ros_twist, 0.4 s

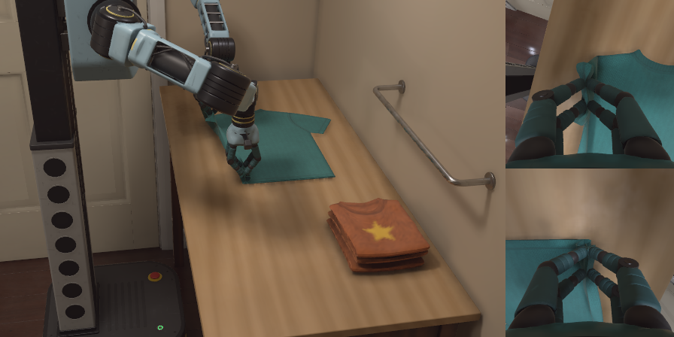R 379 -139 819, 0 0 -100, -100 1 0, 0, tips 19 -10 130, 19 6 131, -19 3 130, -19 -13 130. L 334 157 861, -10 32 -94, 95 31 1, 0, tips 18 2 130, 19 -13 130, -19 -11 130, -19 4 130. Base. Camera 88 -1632 1732, 18 84 -52, 98 -19 3

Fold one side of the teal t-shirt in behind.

right_twist: {linear: {x: 0.014, y: -0.002, z: 0.002}, angular: {x: 0.00, y: 0.00, z: 0.00}}
right_gripper: {position: 0.000}
right_thumb: {thumb_x: 0.000, thumb_y: 0.000, thumb_z: 0.000}
right_index: {index_x: 0.000, index_y: 0.000, index_z: 0.000}
right_middle: {middle_x: 0.000, middle_y: 0.000, middle_z: 0.000}
right_ring: {ring_x: 0.000, ring_y: 0.000, ring_z: 0.000}
left_twist: {linear: {x: 0.068, y: 0.008, z: 0.001}, angular: {x: 0.23, y: 0.05, z: -0.48}}
left_gripper: {position: 0.000}
left_thumb: {thumb_x: 0.000, thumb_y: 0.000, thumb_z: 0.000}
left_index: {index_x: 0.000, index_y: 0.000, index_z: 0.000}
left_middle: {middle_x: 0.000, middle_y: 0.000, middle_z: 0.000}
left_ring: {ring_x: 0.000, ring_y: 0.000, ring_z: 0.000}
cmd_vel: {linear: {x: 0.000, y: 0.000}, angular: {z: 0.000}}
